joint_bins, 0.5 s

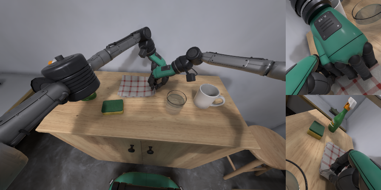R joints 98 37 -102 84 131 -45 -60, 539 -19 105, 1 18 -98, 6 98 18, 0, tips 14 45 122, 22 57 126, 4 59 127, -12 49 120, -28 52 110. L joints 89 1 -74 33 96 -77 -64, 626 -18 105, 0 15 -99, 2 99 15, 0, tips 13 -56 117, 24 -57 126, 3 -58 126, -13 -51 121, -27 -53 110. Torso joints 210. Base. Head 5 40. Camera 155 7 495, 65 7 -76, 8 -100 -1

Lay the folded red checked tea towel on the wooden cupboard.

121 132 131 126 130 126 120 0 128 128 128 128 128 128 128 128 128 128 128 128 128 128 128 127 119 128 116 127 131 124 0 128 128 128 128 128 128 128 128 128 128 128 128 128 128 128 128 128 128 128 128 128
